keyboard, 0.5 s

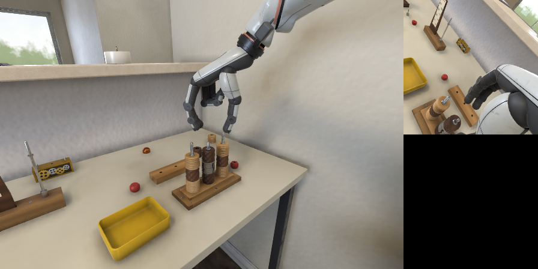R 26 156 485, -1 100 1, -93 -1 37, 60, tips 21 26 177, 34 107 178, 9 107 178, -14 57 94, -31 55 85. Base. Camera 360, 0 36 93, 100 1 0

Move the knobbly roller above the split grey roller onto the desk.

> a7 f38 w3 x11 thumb 0 5 0 index 0 -6 0 middle 0 -5 0
